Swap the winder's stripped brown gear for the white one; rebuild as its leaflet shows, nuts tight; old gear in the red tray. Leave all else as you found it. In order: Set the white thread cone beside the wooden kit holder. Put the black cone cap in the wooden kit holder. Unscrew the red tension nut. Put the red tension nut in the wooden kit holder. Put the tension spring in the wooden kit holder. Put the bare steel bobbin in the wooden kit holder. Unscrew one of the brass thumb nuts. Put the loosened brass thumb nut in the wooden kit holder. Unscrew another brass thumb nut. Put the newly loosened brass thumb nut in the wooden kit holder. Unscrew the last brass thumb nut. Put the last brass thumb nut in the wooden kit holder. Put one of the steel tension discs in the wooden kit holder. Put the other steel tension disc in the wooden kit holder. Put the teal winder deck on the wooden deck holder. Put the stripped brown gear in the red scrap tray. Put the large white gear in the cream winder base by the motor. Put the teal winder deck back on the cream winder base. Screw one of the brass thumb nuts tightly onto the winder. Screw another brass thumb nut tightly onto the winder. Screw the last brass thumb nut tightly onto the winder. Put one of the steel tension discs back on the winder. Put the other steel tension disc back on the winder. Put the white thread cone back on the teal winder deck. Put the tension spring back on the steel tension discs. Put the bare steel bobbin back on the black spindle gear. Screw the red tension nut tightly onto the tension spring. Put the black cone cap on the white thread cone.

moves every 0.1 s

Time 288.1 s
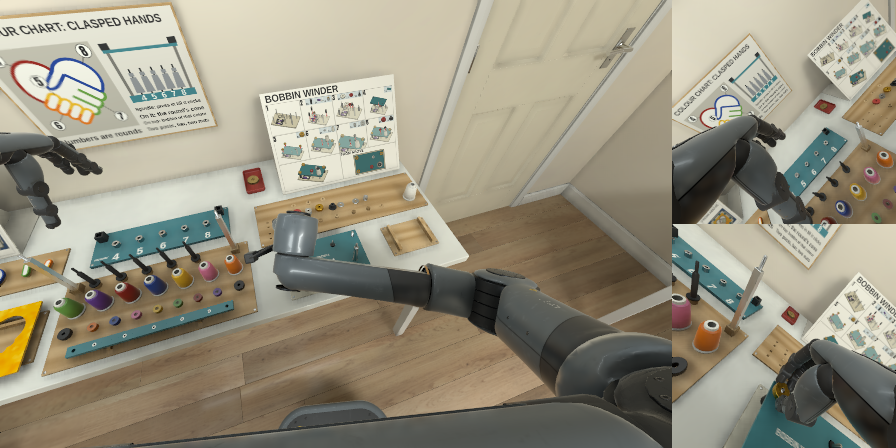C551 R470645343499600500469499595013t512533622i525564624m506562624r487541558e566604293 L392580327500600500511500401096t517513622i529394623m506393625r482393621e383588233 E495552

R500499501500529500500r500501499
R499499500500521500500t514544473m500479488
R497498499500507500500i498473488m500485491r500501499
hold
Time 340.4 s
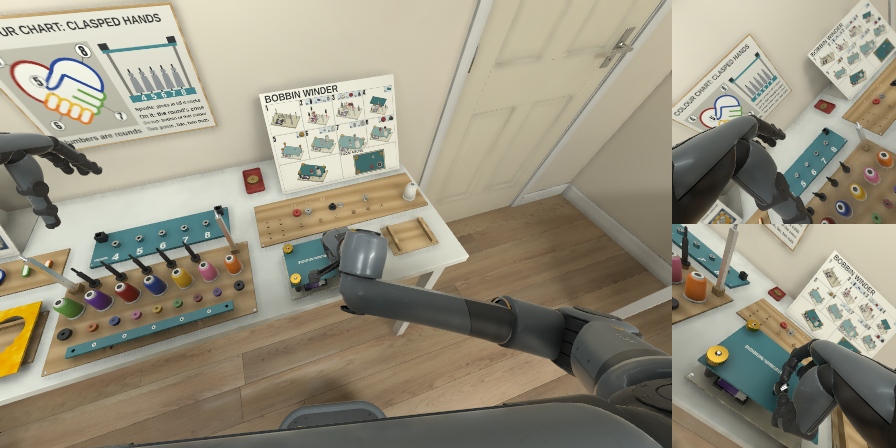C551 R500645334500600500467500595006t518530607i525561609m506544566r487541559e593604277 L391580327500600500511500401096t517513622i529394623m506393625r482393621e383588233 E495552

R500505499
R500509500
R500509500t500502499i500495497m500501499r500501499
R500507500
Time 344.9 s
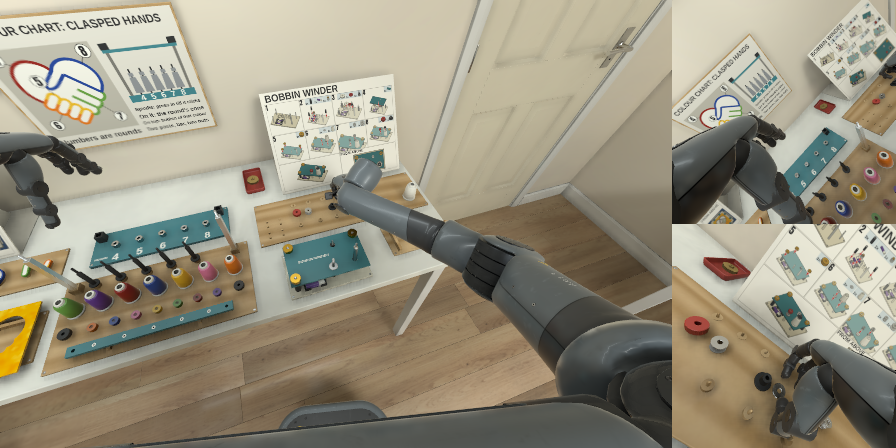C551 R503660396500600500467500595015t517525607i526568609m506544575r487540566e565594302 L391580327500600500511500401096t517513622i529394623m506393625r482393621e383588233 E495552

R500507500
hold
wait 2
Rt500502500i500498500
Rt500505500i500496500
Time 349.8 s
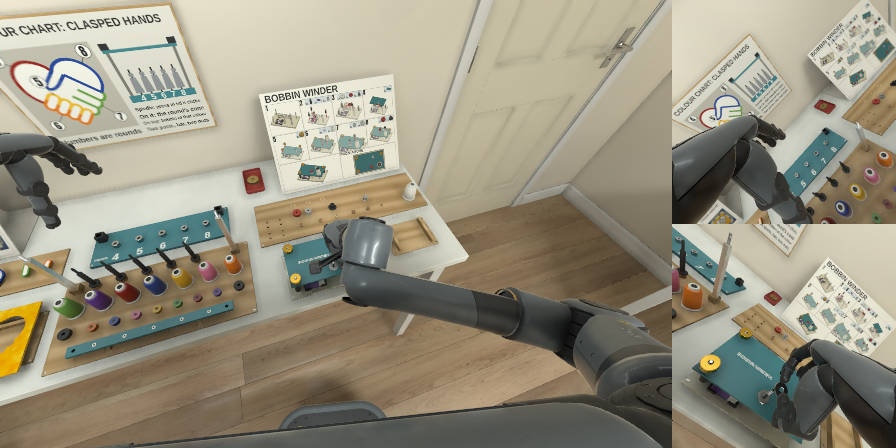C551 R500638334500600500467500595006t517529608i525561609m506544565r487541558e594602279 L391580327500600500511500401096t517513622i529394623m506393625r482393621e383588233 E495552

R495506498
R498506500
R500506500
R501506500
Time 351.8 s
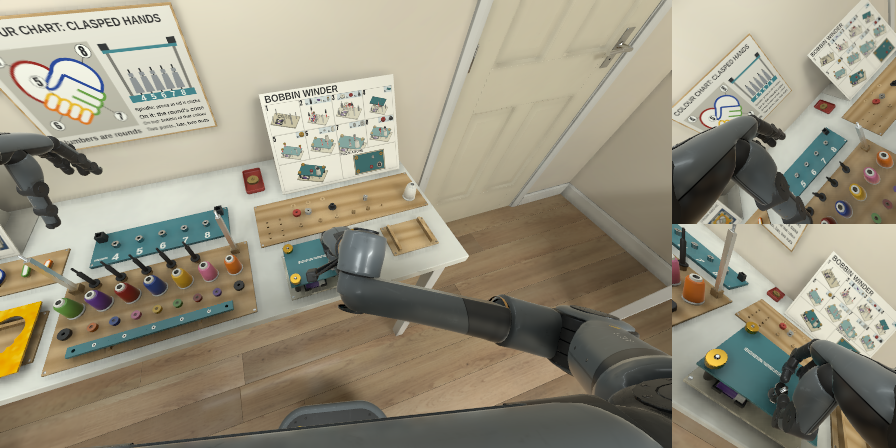C551 R499644334500600500468500595007t517529608i525560609m506544565r487541558e592605278 L391580327500600500511500401096t517513622i529394623m506393625r482393621e383588233 E495552

R500504500
hold
hold
R501500499
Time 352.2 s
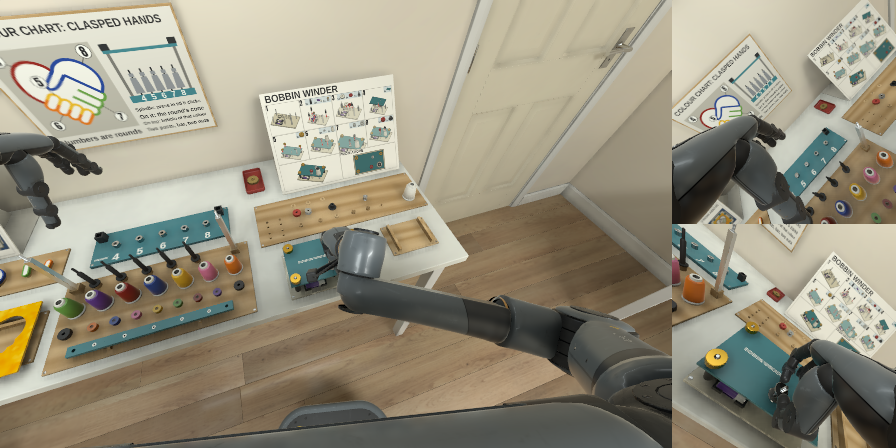C551 R499644334499600500468499595007t517529607i525561609m506544565r487541558e592605278 L391580327500600500511500401096t517513622i529394623m506393625r482393621e383588233 E495552

R502498498
R502500499
R501503499
R501504499
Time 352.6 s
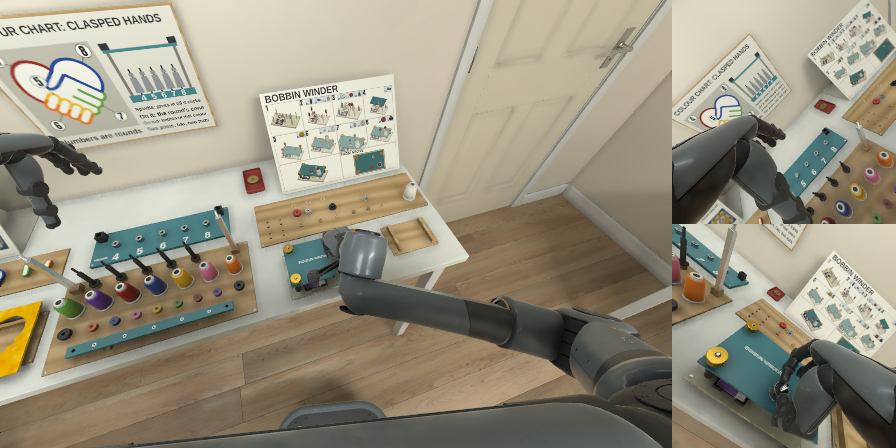C551 R500645334500600500468500595006t518530608i525561610m506544565r487541558e593605277 L392580327500600500511500401096t517513622i529394623m506393625r482393621e383588233 E495552

hold
Rt500502499i500495497r500501499
hold
hold
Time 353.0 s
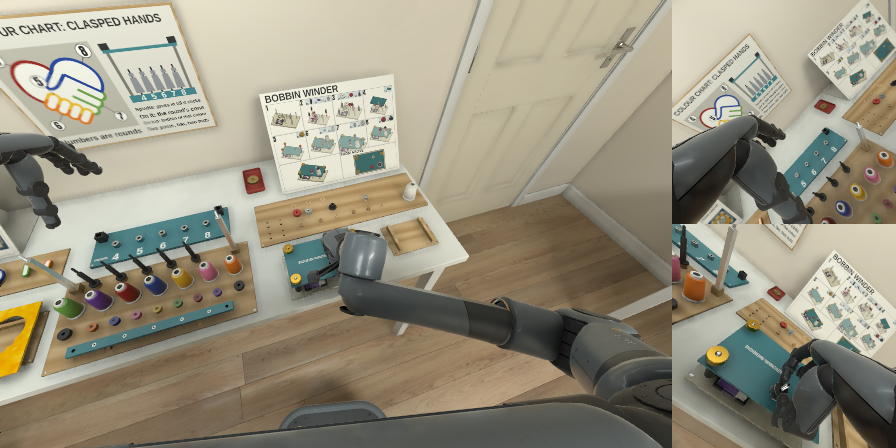C551 R500645334500600500468500595006t518530608i525561609m506544565r487542558e593605277 L392580327500600500511500401096t517513622i529394623m506393625r482393621e383588233 E495552

R500503499
R500506499
R500507499
R500506499
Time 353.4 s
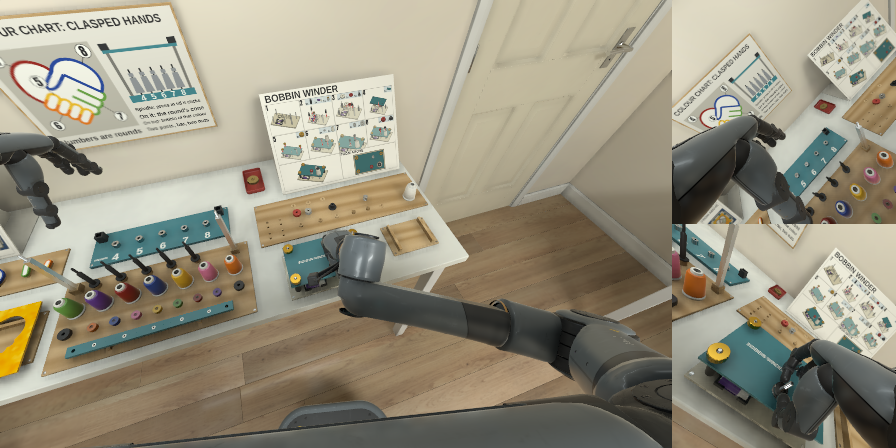C551 R500648334500600500468500595006t518530608i525561609m506544565r487542558e592605277 L391580327500600500511500401096t517513622i529394623m506393625r482393621e383588233 E495552

R500504499
Re502498502
hold
hold
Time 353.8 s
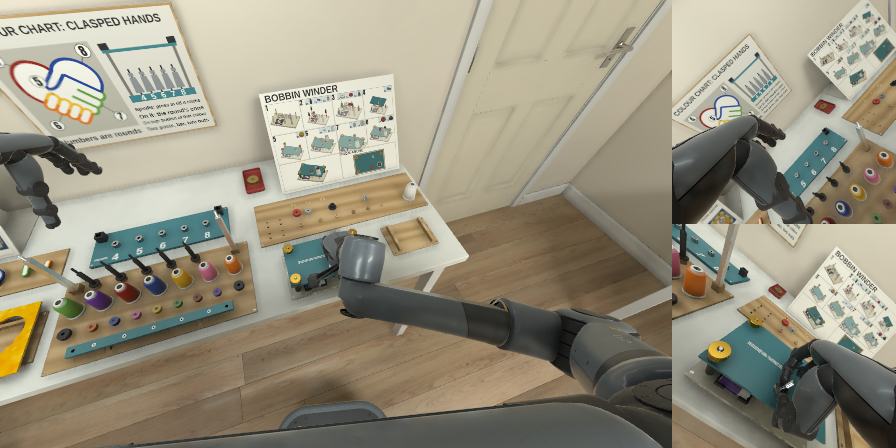C551 R500648334500600500468500595006t517530608i525561609m506544565r487542558e592605277 L392580327500600500511500401096t517513622i529394623m506393625r482393621e383588233 E495552

hold
hold
Rt500502499i500497498
Rt500501500i500499500
Rt500499500i500501500
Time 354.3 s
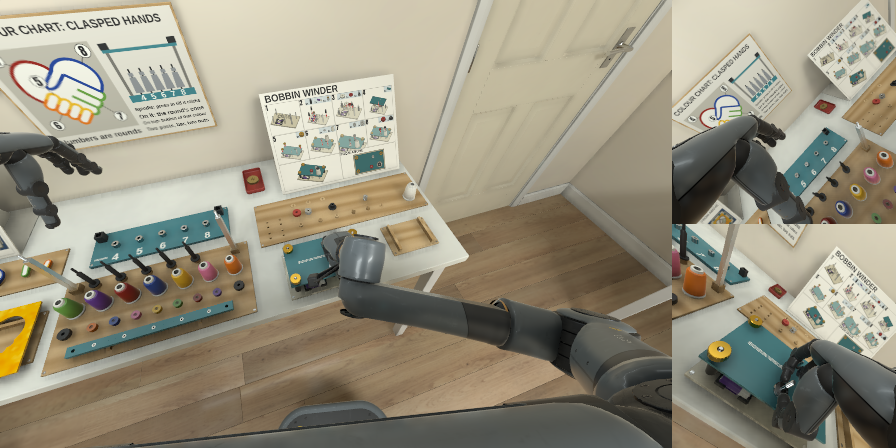C551 R500648334500600500468500595006t517530607i525561609m506544565r487542558e592605277 L391580327500600500511500401096t517513622i529394623m506393625r482393621e383588233 E495552

Rt500498500i500502500
Rt500497500i500502500
Rt500496500i500503500
Rt500496500i500505500m500500504r500499504
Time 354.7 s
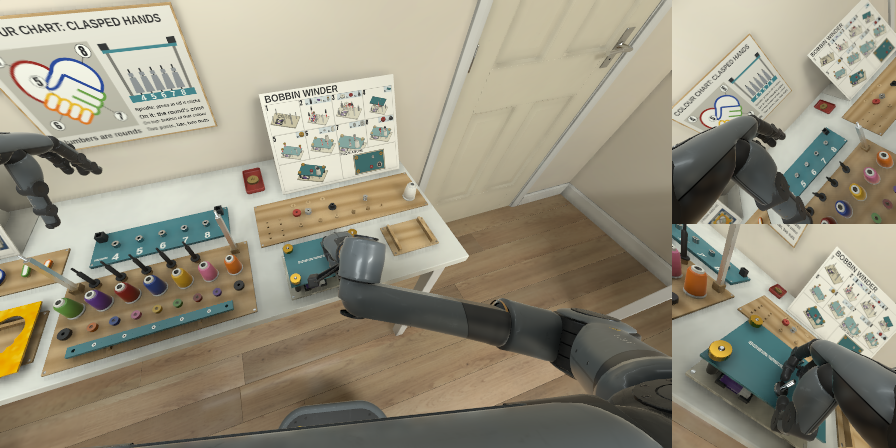C551 R500648334500600500468500595011t517526607i526564609m506544566r487542558e592605277 L391580327500600500511500401096t517513622i529394623m506393625r482393621e383588233 E495552

Rm500500506r500498506
Rm500500506r500498506
Rm500500505r500499505
R500497500
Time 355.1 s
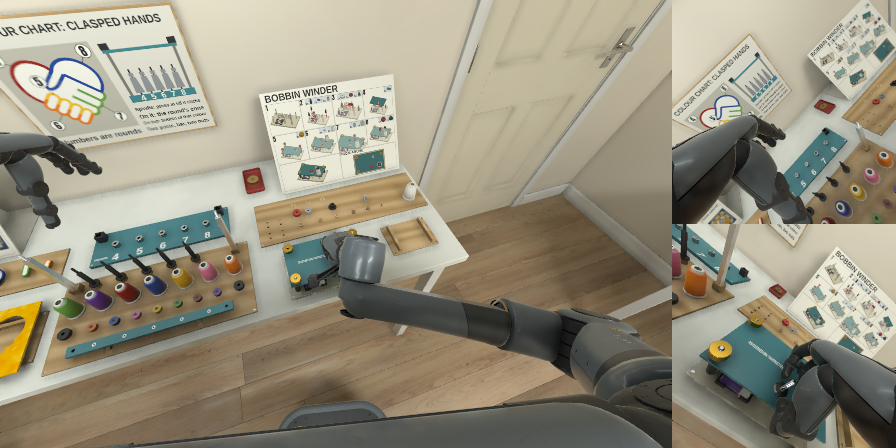C551 R500648334500600500468500595015t517524607i526568609m506544573r487540565e592605277 L391580327500600500511500401096t517513622i529394623m506393625r482393621e383588233 E495552

R500489500m500500502
R500482500r500500501
R501478500m500500501
R501477500
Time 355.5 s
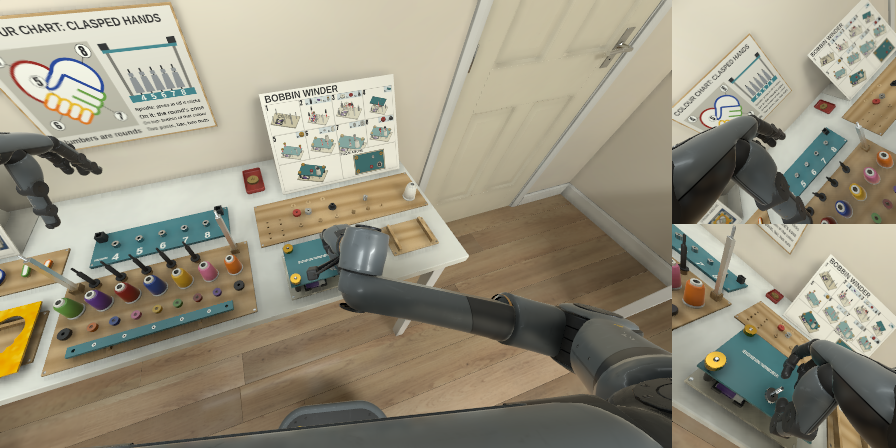C551 R500640334500600500468499595015t517524607i526568609m506544574r487540566e593604278 L391580327500600500511500401096t517513622i529394623m506393625r482393621e383588233 E495552

R500478500
R500483500
R500491501
R500498500
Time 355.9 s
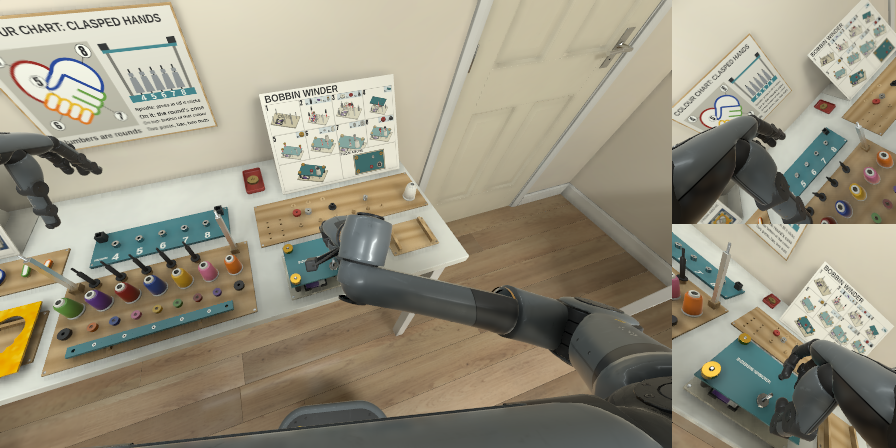C551 R500634334500600500468500595015t517524607i526568609m506544575r487540566e592603280 L391580327500600500511500401096t517513622i529394623m506393625r482393621e383588233 E495552

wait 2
Ri500501501
R500500500t500497505i500506507m500500506
Rt499485514i501519515m500505526
Rt499472515i503531513m500529544
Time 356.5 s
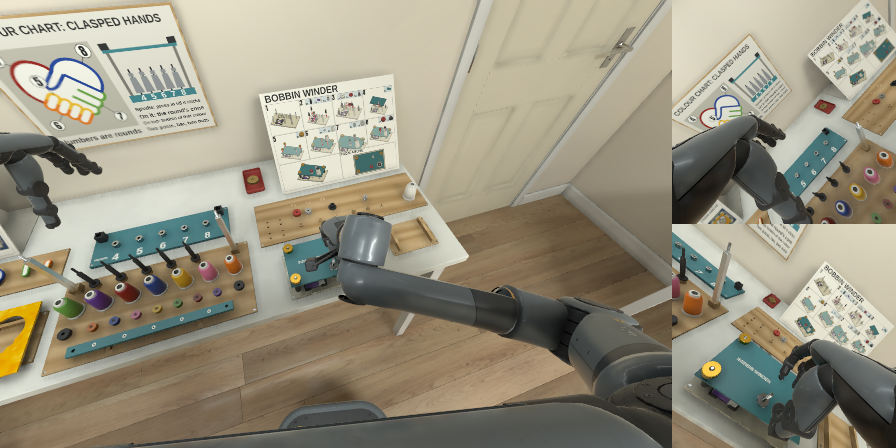C551 R500634334500600500468500595031t516515618i527582622m506545593r487540566e592603280 L391580327500600500511500401096t517513622i529394623m506393625r482393621e383588233 E495552

Rt500469508i502527506m500553540
Ri502518499m500555522
Rt501490499m500534505
Rt500495499m500516500
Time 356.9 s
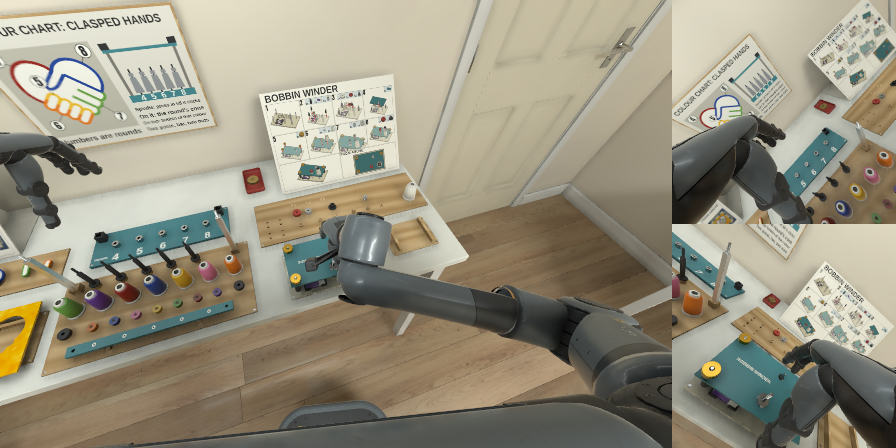C551 R500634334500600500468500595096t517489622i529606623m506603625r487540566e592603280 L391580327500600500511500401096t517513622i529394623m506393625r482393621e383588233 E495552

Ri500501500
hold
R502497502t500511502i499490502m500494500
R507490508t500517502i499488502m500488500
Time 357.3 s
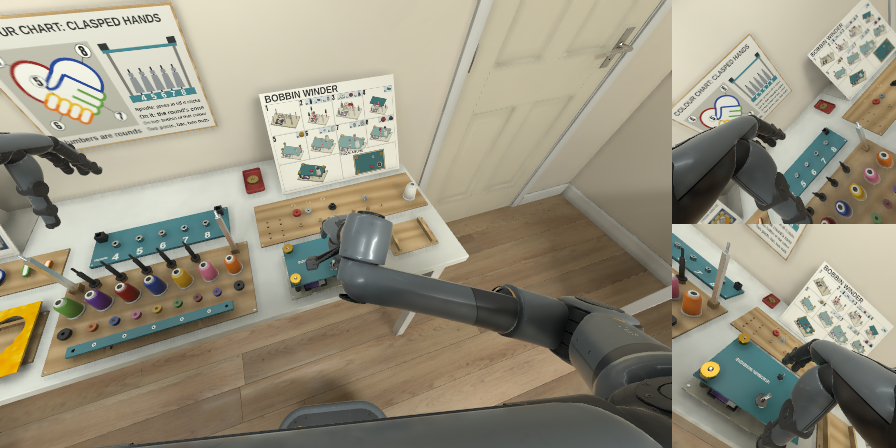C551 R500633335500600500468500595092t517493623i528600625m506603625r487540566e593602280 L391580327500600500511500401096t517513622i529394623m506393625r482393621e383588233 E495552

R515487517t500517502i499488501m500488500e510488505
R524491528t500512500i499490500m500488500e516484504
R530496536t500511500i499490500m500488500
R533499539t500506500i499490500m500488500
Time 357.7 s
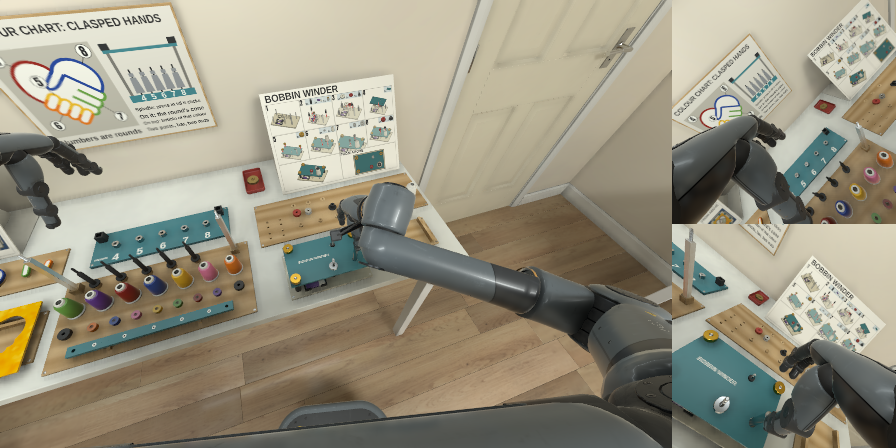C551 R511630348500600500468500595063t517507624i527586625m506587625r487540566e598597282 L391580327500600500511500401096t517513622i529394623m506393625r482393621e383588233 E495552

R533499539t500501500i499490500m500489500
R533499539t501510499i500498499m500497499
R533499539t502529495i499490499m500490498r500501498
R533499539t500501500i500498500m500498500r500500501
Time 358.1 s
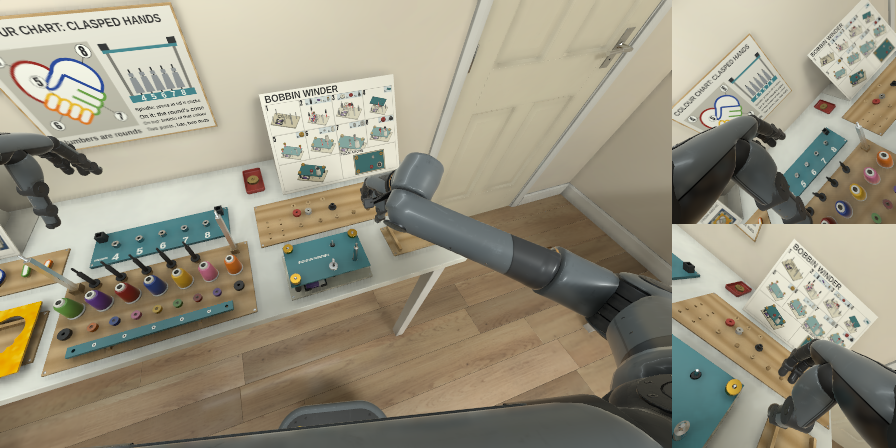C551 R525630365500600500468500595033t518527622i526577624m506576624r487540565e603591283 L391580327500600500511500401096t517513622i529394623m506393625r482393621e383588233 E495552

R533499538t499495501r500500501
R534499538m500503501
R533499539
R533499539
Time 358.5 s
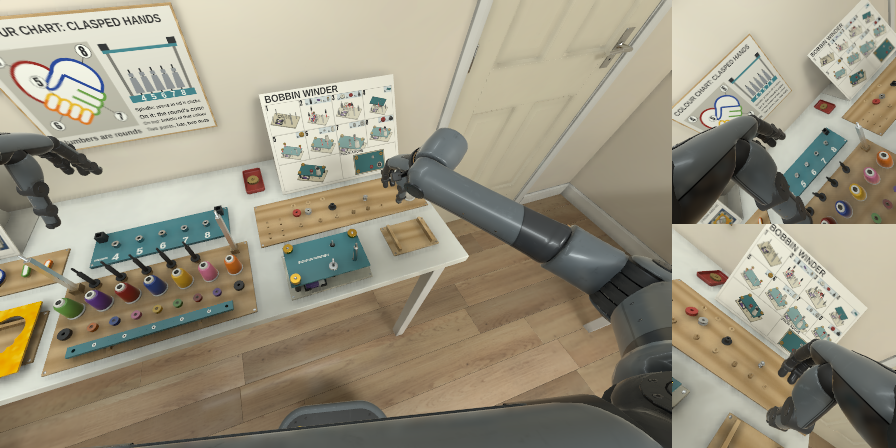C551 R540629383499600500468500595045t517516624i526578625m506578625r487540567e603586287 L391580327500600500511500401096t517513622i529394623m506393625r482393621e383588233 E495552

R533498538
R533498538
R531503537
R527514532
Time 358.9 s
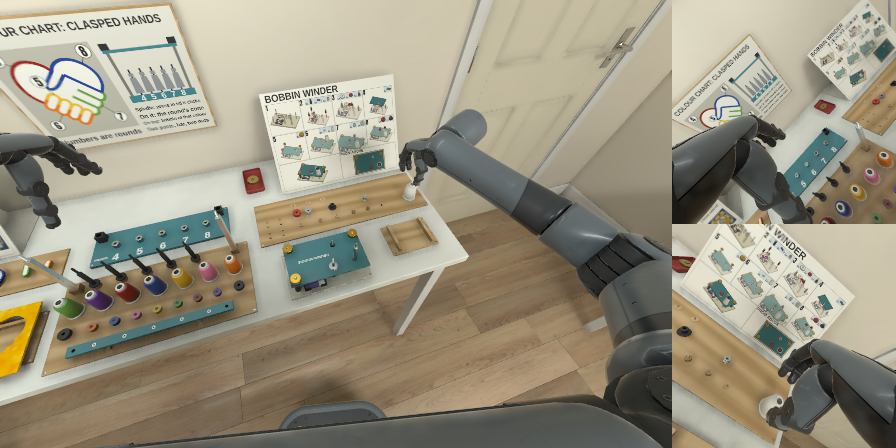C551 R553630400499600500468500595046t517516624i526578625m506578625r487540567e600582294 L391580327500600500511500401096t517513622i529394623m506393625r482393621e383588233 E495552

R520523524
R510527512
R503524502
R500513499
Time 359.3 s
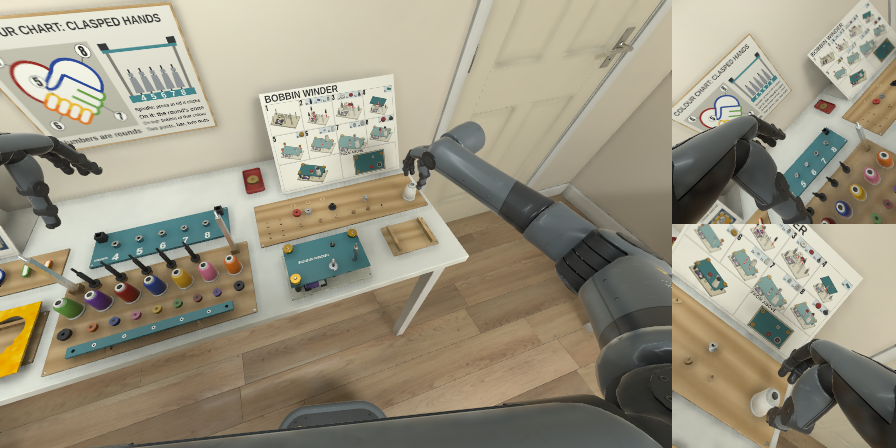C551 R558641404499600500468500595046t517516624i526578625m506578625r487540567e595584296 L391580327500600500511500401096t517513622i529394623m506393625r482393621e383588233 E495552

hold
hold
R499501499
hold
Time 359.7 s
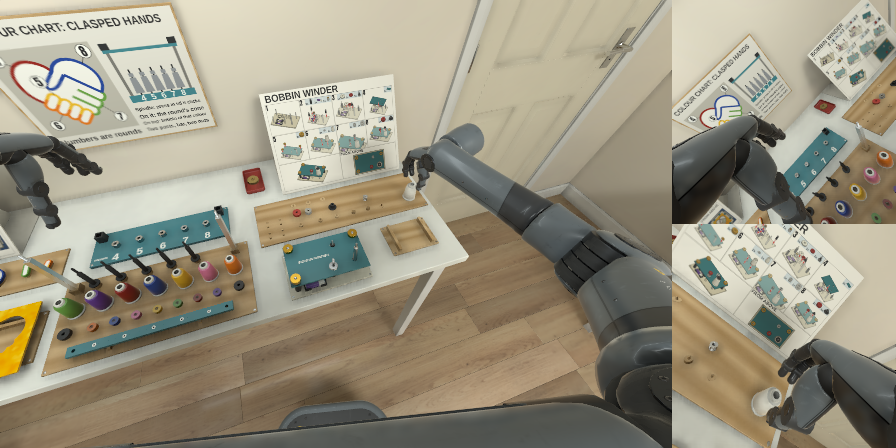C551 R557641404500600501468499595046t517516624i526578625m506578625r487540567e594585296 L391580327500600500511500401096t517513622i529394623m506393625r482393621e383588233 E495552

hold
hold
R500508500e499499502
R500515501500499500500
R500516501
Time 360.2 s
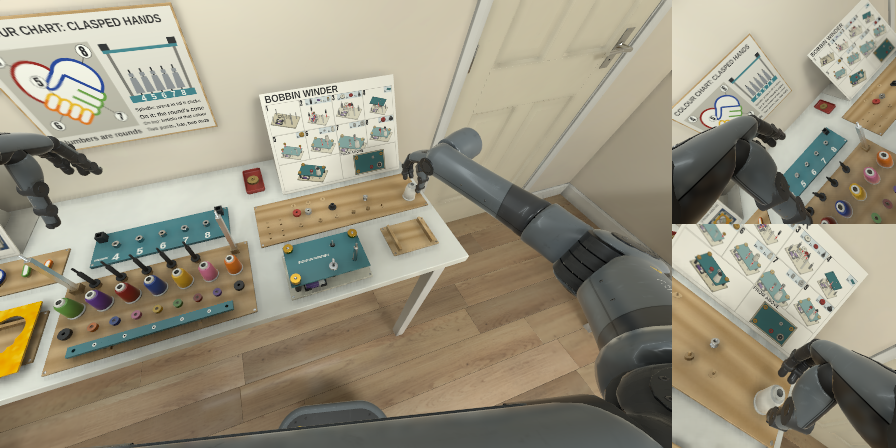C551 R557644404500600500468499595046t517516624i526578625m506578625r487540567e594585297 L391580327500600500511500401096t517513622i529394623m506393625r482393621e383588233 E495552

R500513500
R500511499
R500509499
R500505500
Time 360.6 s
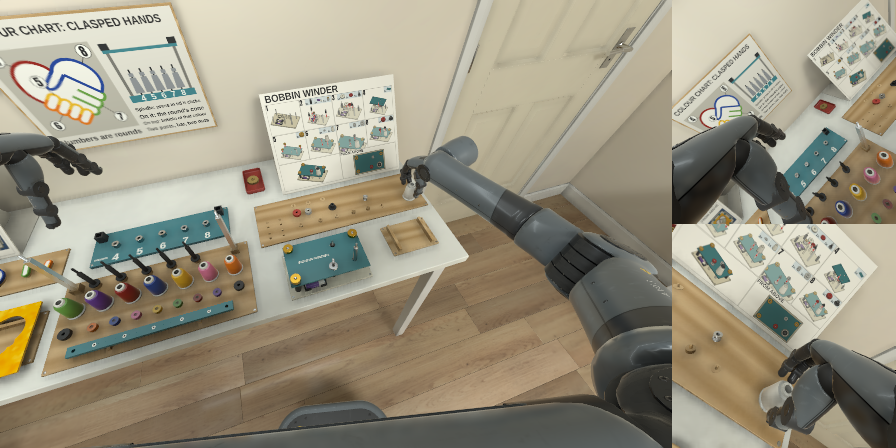C551 R557649404499600501467499595046t517516624i526578625m506578625r487540567e592586297 L391580327500600500511500401096t517513622i529394623m506393625r482393621e383588233 E495552

R500502500
hold
hold
Rt500505500i500497500m500497500
Rt500511500i499491500m500492500
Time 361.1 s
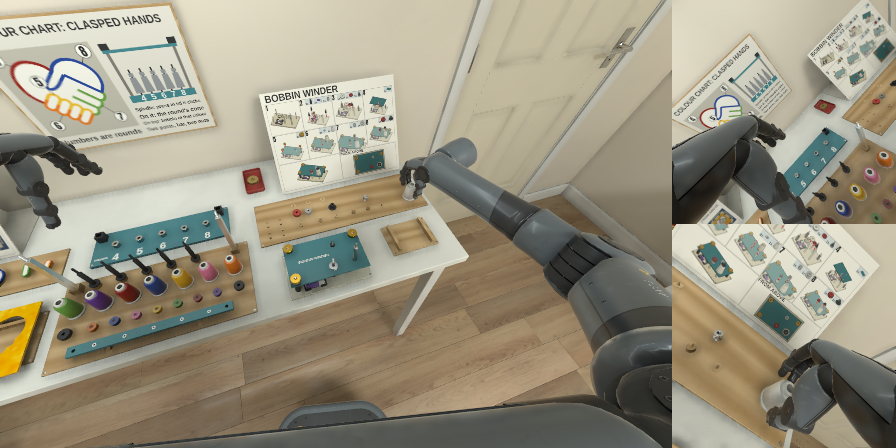C551 R557650404500600501467499595044t517517624i526577625m506578625r487540567e592587297 L391580327500600500511500401096t517513622i529394623m506393625r482393621e383588233 E495552

Rt500514500i499487500m500488500
Rt500512500i499487500m500488500
Rt500502499i500498499m500499499
Rt501509497i500498498m500498498r500500498
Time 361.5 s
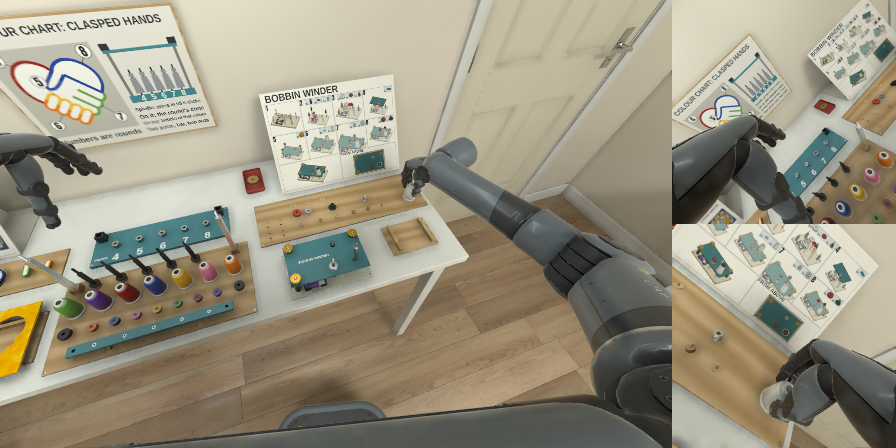C551 R557650404500600501467499595026t516525625i525567625m506569625r487540567e592587297 L391580327500600500511500401096t517513622i529394623m506393625r482393621e383588233 E495552

Rt502517495i500495498m500495497r500500497
Rt502514496i500495499
Ri499493499m500493498r500500497
Rt501512497r500500497
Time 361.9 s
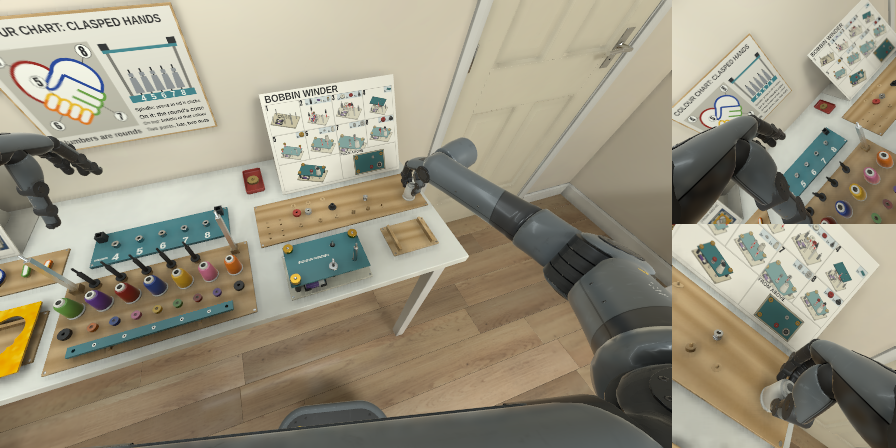C551 R557650404500600500467499595025t517528623i525568625m506570624r487540564e592587297 L391580327500600500511500401096t517513622i529394623m506393625r482393621e383588233 E495552

Rr500500497
Rr500500497
hold
R500498500r500501497
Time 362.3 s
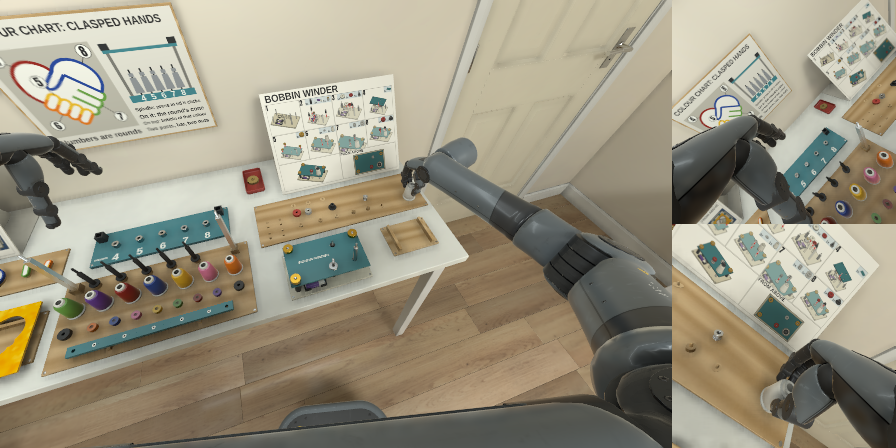C551 R557650404500600501467499595025t517528623i525568625m506570624r487540560e592587297 L391580327500600500511500401096t517513622i529394623m506393625r482393621e383588233 E495552

R500491500
R500481499
R496473494r500501499
R491469487
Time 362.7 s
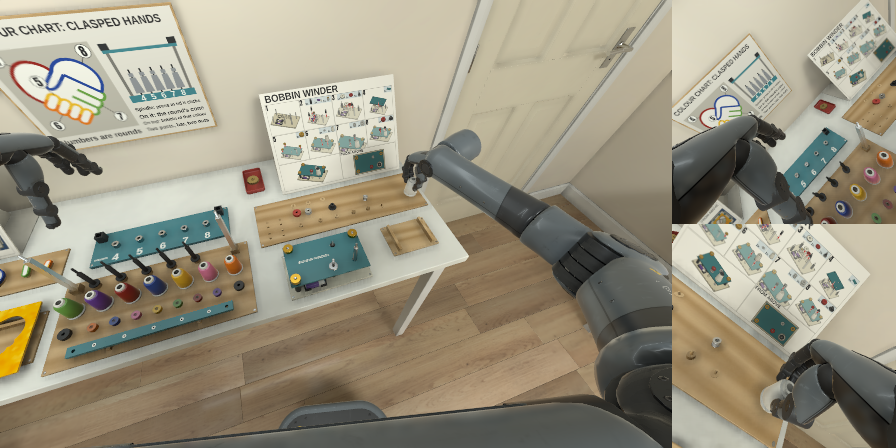C551 R557643403500600501467499595025t517528623i525568625m506570624r487541558e595585296 L391580327500600499511499401096t517513622i529394623m506393625r482393621e383588233 E495552

R483472476t501513497m500493498r500501499
R477477466t501515496i499492498m500492498r500501499
R474481462t501517495i499491497m500491497
R473482461t502518495i499490497m500490497
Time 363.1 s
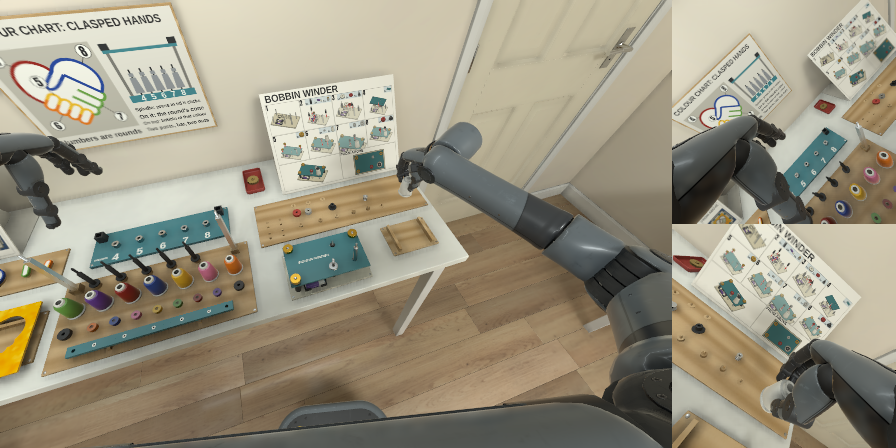C551 R548632390500600501467499595024t516528623i525567625m506569624r486543557e603584289 L391580327500600499511499401096t517513622i529394623m506393625r482393621e383588233 E495552

R472484461
R472484461i499491498e510499489
R472483461e508498492
R472483460
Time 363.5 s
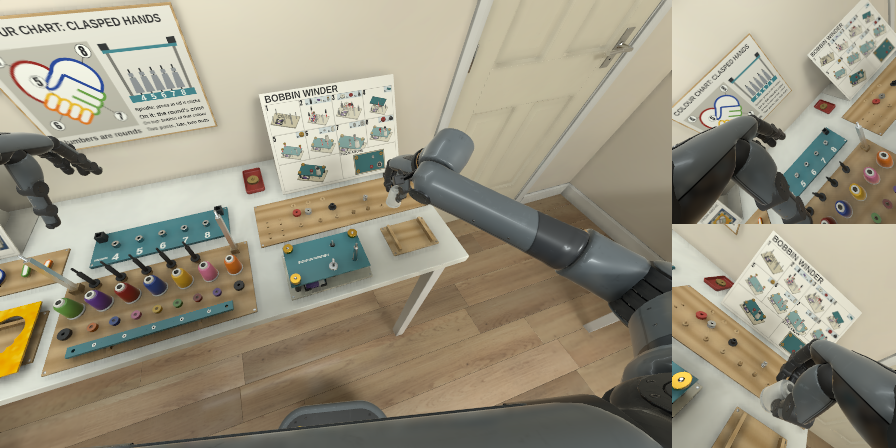C551 R538625375500600501467499595024t516528623i525567625m506569624r486543556e607584284 L391580327500600499511499401096t517513622i529394623m506393625r482393621e383588233 E495552

R473483461
R473482461
R472483461
R472484461499500500500
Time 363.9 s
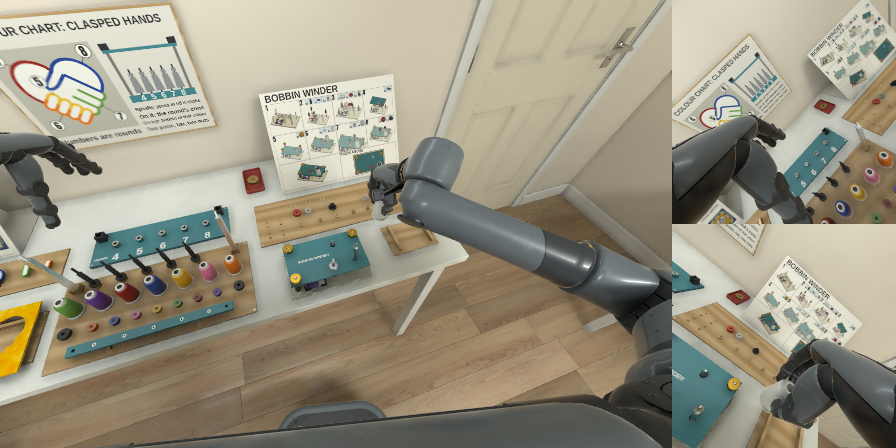C551 R524617355500600501467499595024t516527623i525567625m506569624r486543556e608586282 L391580327500600500511500401096t517513622i529394623m506393625r482393621e383588233 E495552

R472487461
R474492464
R482505475
R491516487
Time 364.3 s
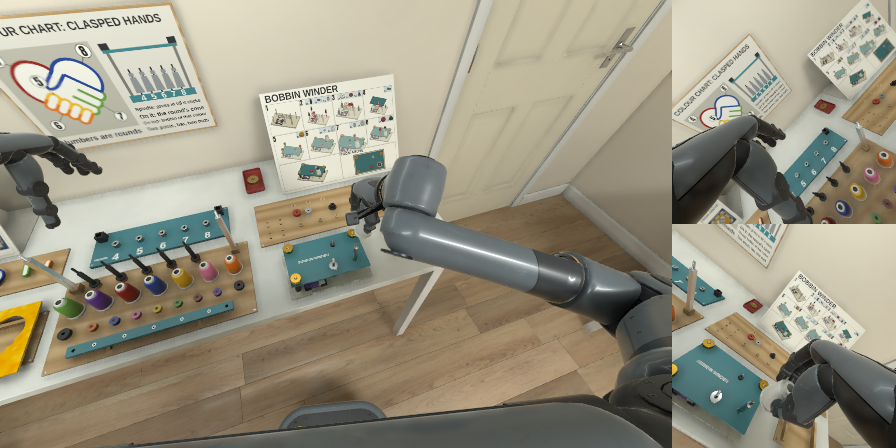C551 R514614340500600501468499595024t516527623i525567625m506569624r486543556e605589283 L392580327500600500511500401096t517513622i529394623m506393625r482393621e383588233 E495552

R497514495t502515496i499493498m500492497
Rt502512497i500494499m500494498
hold
R500500500
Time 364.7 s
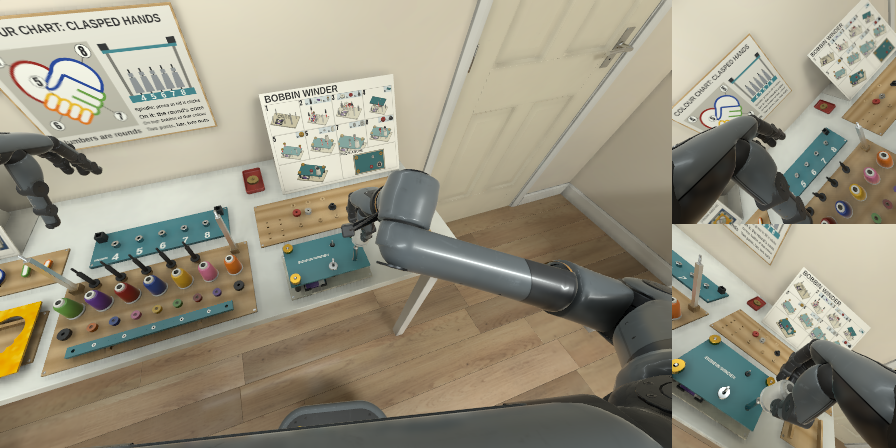C551 R513618339500600500468500595024t517527623i525567625m506569625r486543556e604591282 L391580327500600500511500401096t517513622i529394623m506393625r482393621e383588233 E495552

hold
hold
hold
hold
R497502499
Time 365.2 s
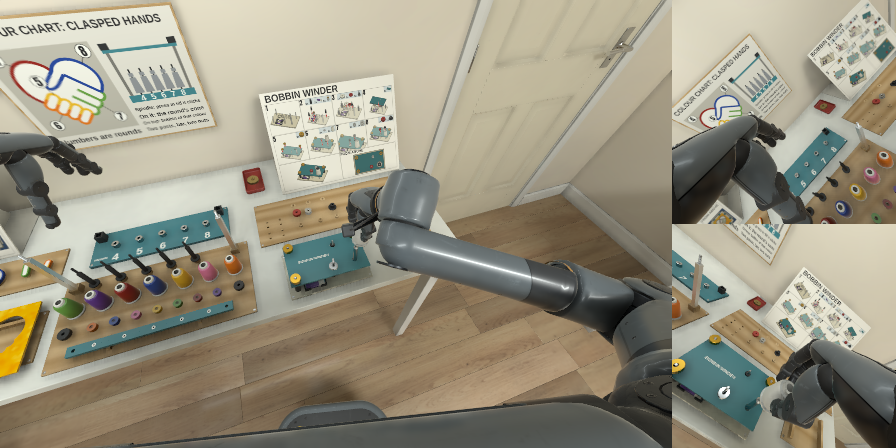C551 R513618339500600500468500595024t517527623i525567625m506569625r486543556e604591282 L391580327500600500511500401096t517513622i529394623m506393625r482393621e383588233 E495552

R493505498
R494507498
R498508499e500500500
R500508500
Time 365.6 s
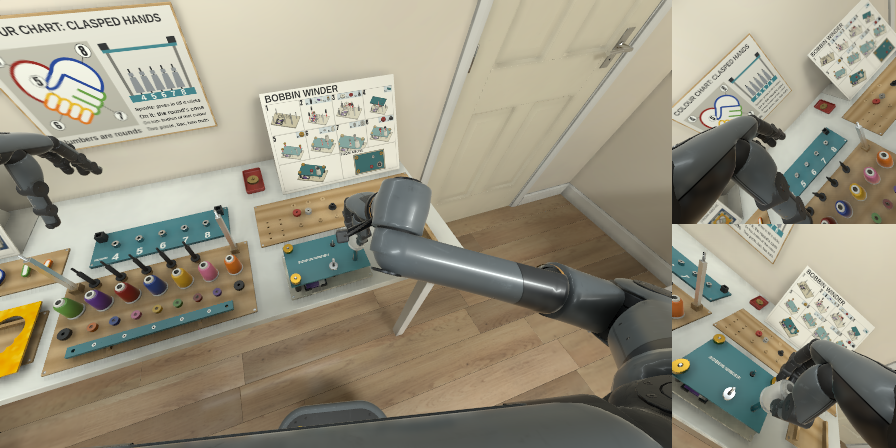C551 R512621338500600500467500595024t517527623i525567625m506569625r486543556e603592282 L392580327500600500511500401096t517513622i529394623m506393625r482393621e383588233 E495552

R500508500
R500508500
R500508500
R500505500
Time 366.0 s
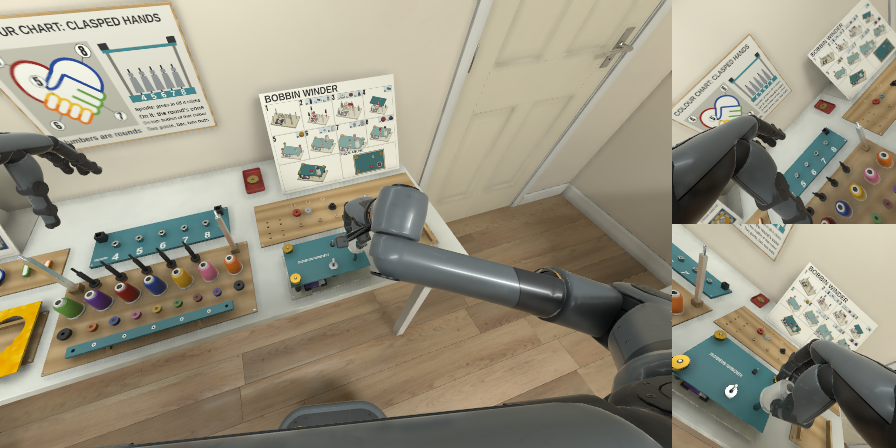C551 R511624339500600500468500595024t517527623i525567625m506569625r486543556e603593281 L391580327500600500511500401096t517513622i529394623m506393625r482393621e383588233 E495552

hold
hold
R500510499
R500521499
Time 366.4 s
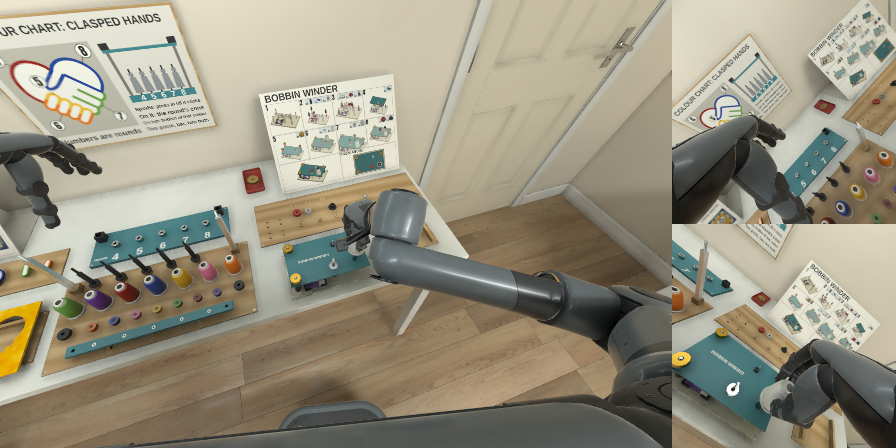C551 R511628338500600500468500595024t517527623i525567625m506569625r486543556e603593280 L391580327500600500511500401096t517513622i529394623m506393625r482393621e383588233 E495552

R500524500
R500523500
R500518500
R500512500
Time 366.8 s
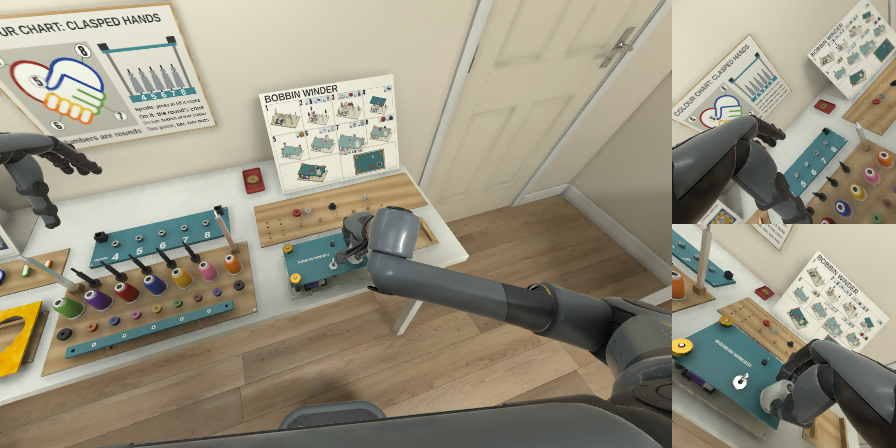C551 R511637338500600500468500595024t517527623i525567625m506569624r486543556e602596277 L391580327500600500511500401096t517513622i529394623m506393625r482393621e383588233 E495552

R501506500
hold
hold
R500500500t500506499i500497499m500497499
Rt499500500i500499500m500499500
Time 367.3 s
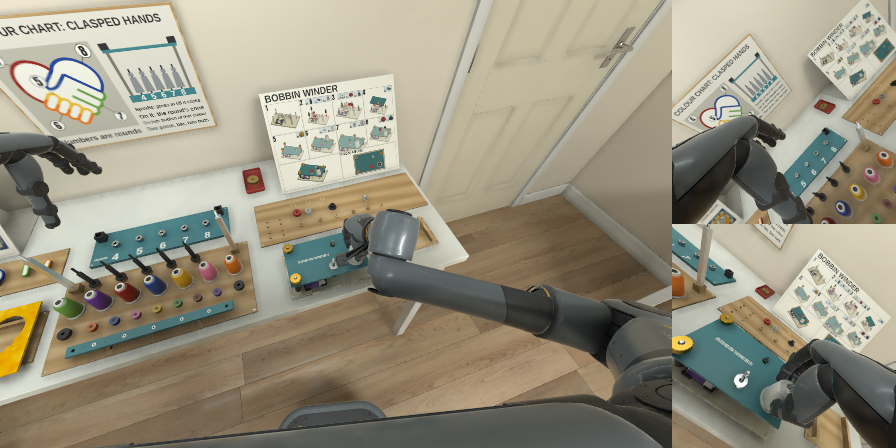C551 R512638338500600500468500595025t517527623i525567625m506569625r486543556e602597277 L391580327500600500511500401096t517513622i529394623m506393625r482393621e383588233 E495552

Rt500499500i500501500m500501500
Rt500499500i500502500m500502500
Rt500499500i500503500m500503500
Rt500498500i500503500m500503500
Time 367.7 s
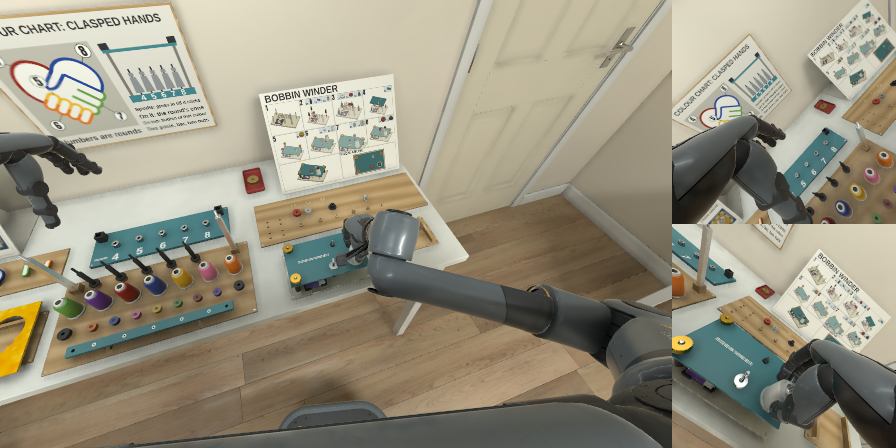C551 R512638338500600500468500595030t516525624i526570625m506572625r486543556e602597277 L391580327500600500511500401096t517513622i529394623m506393625r482393621e383588233 E495552

Rt500495500i501505500m500505500r500499504
Rm500502500r500499505
Rr500499505
Rm500499500r500499505
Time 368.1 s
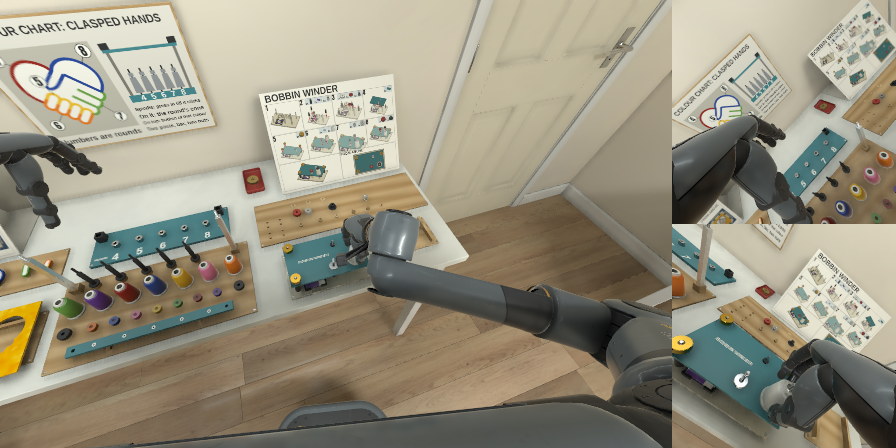C551 R512638338500600500468500595038t516520624i526574625m506575625r487542562e602597277 L391580327500600500511500401096t517513622i529394623m506393625r482393621e383588233 E495552

R500494500r500499505
R500485500r500499504
R500478500i500499500
R500476500e502491508
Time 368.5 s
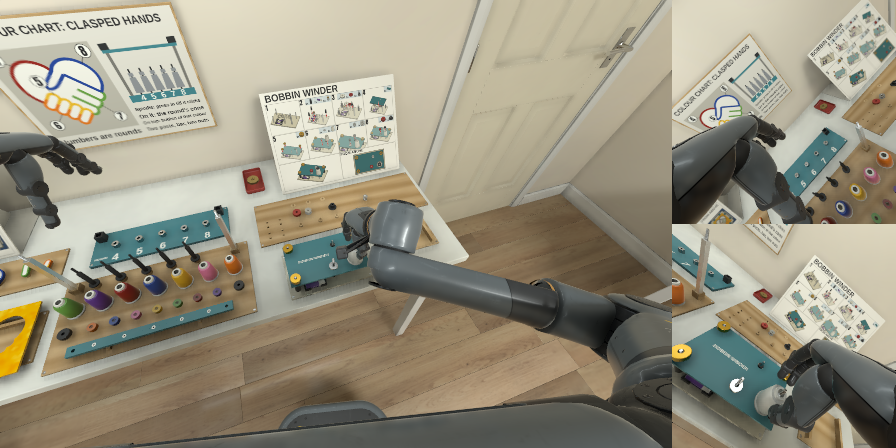C551 R511631338500600500468499595038t516520624i526574625m506574625r487540566e603595278 L391580327500600500511500401096t517513622i529394623m506393625r482393621e383588233 E495552

R500474502e502490510
R501472505
R504479517
R506495533
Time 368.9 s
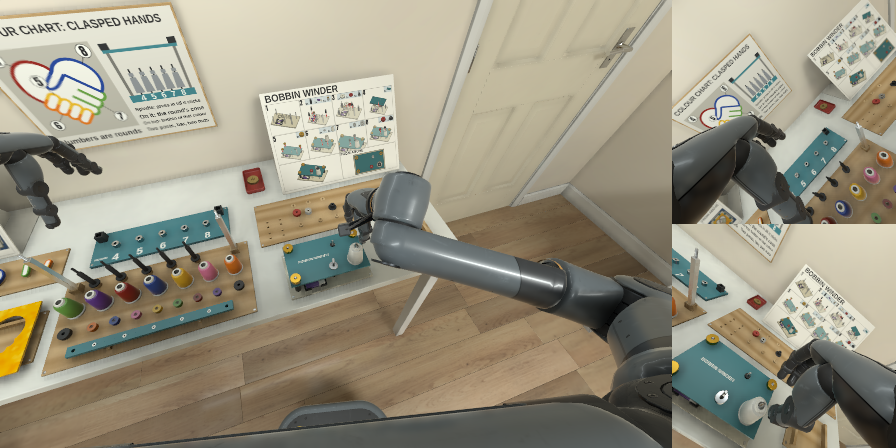C551 R512621344500600500467499595037t516520624i526574625m506574625r487540566e603591283 L392580327500600500511500401096t517513622i529394623m506393625r482393621e383588233 E495552

R508508544
R509514547
R508516547
R508517547
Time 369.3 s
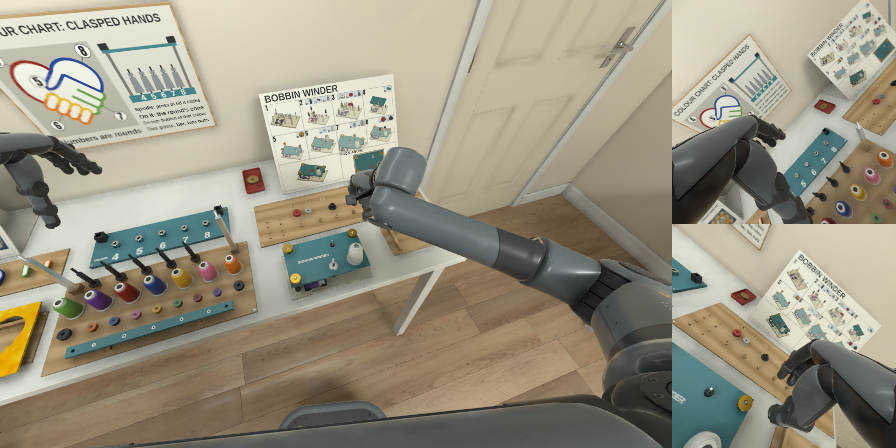C551 R516627364500600500467500595037t516520624i526574625m506574625r487540566e599590288 L391580327500600500511500401096t517513622i529394623m506393625r482393621e383588233 E495552

R509517546e487496515
R509517546e486495516
R509517547
R509517547
